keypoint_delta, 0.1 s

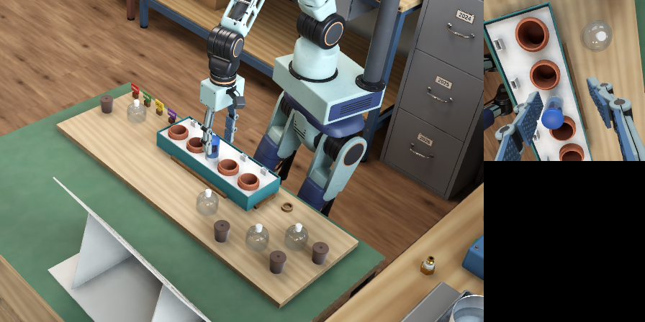R 31 1059 1378, 1 100 0, -70 0 -71, 65. Base. Camera 1230, 5 63 77, 100 -9 0

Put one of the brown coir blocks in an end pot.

R526501452500500499500500499 B500500500
